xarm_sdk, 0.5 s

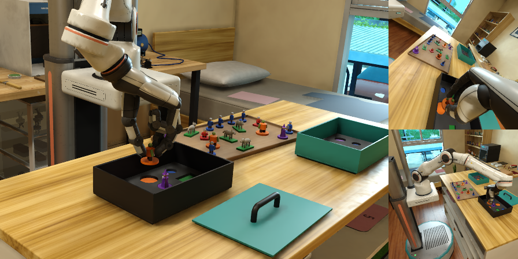R 589 -348 944, 1 4 -100, 32 95 4, 14, tips 22 46 176, 34 83 179, 9 82 177, -14 60 83, -31 58 75. Base. Camera 1317 -1050 1314, -62 72 -31, 74 67 6
arm.set_servo_cartesian([588.7, -347.6, 943.7, 177.7, 0.0, 161.2])
arm.set_gripper_position(90)
arm.move_thumb(21.6, 46.4, 176.5)
arm.move_index(33.6, 82.7, 178.8)
arm.move_middle(9.0, 81.8, 177.1)
arm.move_ring(-13.9, 59.7, 82.7)
arm.move_little(-30.7, 57.6, 74.9)
base.move(0.0, 0.0, 0.0)

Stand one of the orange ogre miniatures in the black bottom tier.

arm.set_servo_cartesian([588.4, -347.7, 905.0, 177.7, 0.1, 161.2])
arm.set_gripper_position(0)
arm.move_thumb(23.6, 53.4, 174.5)
arm.move_index(32.7, 78.5, 177.6)
arm.move_middle(9.0, 80.0, 176.3)
arm.move_ring(-14.9, 59.7, 81.7)
arm.move_little(-30.6, 58.0, 74.1)
base.move(-0.1, 0.0, 0.0)
